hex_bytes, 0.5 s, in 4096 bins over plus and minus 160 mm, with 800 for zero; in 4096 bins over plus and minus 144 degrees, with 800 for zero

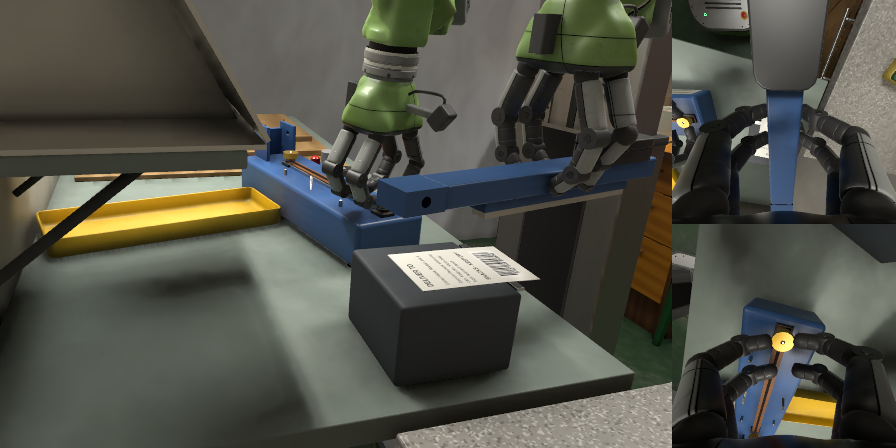R 52 219 672, -6 100 6, -68 0 -73, 19, tips 18 -18 131, 18 17 131, -18 16 130, -18 -15 130. L 203 132 518, 0 100 0, 52 0 -86, 29, tips 19 22 146, 18 -23 146, -18 -23 146, -18 22 146. Base. Camera 292, 2 35 94, 100 -5 0

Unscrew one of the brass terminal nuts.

80F8608087E08016AEFD88008507EC80079B7E18007947E280085D7E2800800800800800800E31800800800800800800800800800800800800800800800
